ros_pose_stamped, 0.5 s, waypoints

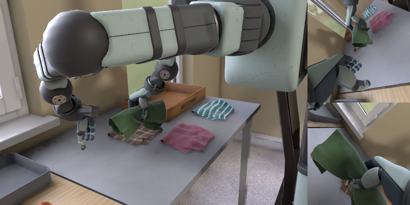R 438 54 861, 6 0 -100, 100 4 6, 17, tips 14 21 106, 18 51 106, 3 50 105, -11 47 103. L 442 282 872, -1 0 -100, -45 89 1, 40, tips 12 -13 104, 18 -66 105, 3 -65 106, -10 -66 102. Base. Camera -125 758 1223, 55 -77 -33, -82 -56 -4
right_pose: {position: {x: 0.4383, y: 0.0544, z: 0.8609}, orientation: {x: 0.694, y: 0.719, z: 0.021, w: 0.022}}
right_gripper: {position: 0.0168}
right_thumb: {thumb_x: 0.0136, thumb_y: 0.0211, thumb_z: 0.1056}
right_index: {index_x: 0.0177, index_y: 0.0512, index_z: 0.1059}
right_middle: {middle_x: 0.0035, middle_y: 0.0499, middle_z: 0.1049}
right_ring: {ring_x: -0.0114, ring_y: 0.0472, ring_z: 0.1031}
left_pose: {position: {x: 0.4420, y: 0.2819, z: 0.8717}, orientation: {x: 0.229, y: -0.973, z: -0.002, w: 0.003}}
left_gripper: {position: 0.0399}
left_thumb: {thumb_x: 0.0121, thumb_y: -0.0131, thumb_z: 0.1045}
left_index: {index_x: 0.0176, index_y: -0.0657, index_z: 0.1051}
left_middle: {middle_x: 0.0034, middle_y: -0.0654, middle_z: 0.1056}
left_ring: {ring_x: -0.0104, ring_y: -0.0662, ring_z: 0.1022}
base: {forward: 0.0000, left: 0.0000, turn_left: 0.000}

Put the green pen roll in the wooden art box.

right_pose: {position: {x: 0.4381, y: 0.0547, z: 0.8613}, orientation: {x: 0.694, y: 0.719, z: 0.017, w: 0.022}}
right_gripper: {position: 0.0026}
right_thumb: {thumb_x: 0.0132, thumb_y: 0.0353, thumb_z: 0.1023}
right_index: {index_x: 0.0173, index_y: 0.0433, index_z: 0.1034}
right_middle: {middle_x: 0.0039, middle_y: 0.0483, middle_z: 0.1043}
right_ring: {ring_x: -0.0105, ring_y: 0.0445, ring_z: 0.1020}
left_pose: {position: {x: 0.4419, y: 0.2819, z: 0.8718}, orientation: {x: 0.229, y: -0.973, z: -0.002, w: 0.003}}
left_thumb: {thumb_x: 0.0122, thumb_y: -0.0129, thumb_z: 0.1045}
left_index: {index_x: 0.0175, index_y: -0.0658, index_z: 0.1051}
left_middle: {middle_x: 0.0034, middle_y: -0.0655, middle_z: 0.1055}
left_ring: {ring_x: -0.0104, ring_y: -0.0666, ring_z: 0.1022}
base: {forward: 0.0112, left: -0.0142, turn_left: 0.000}
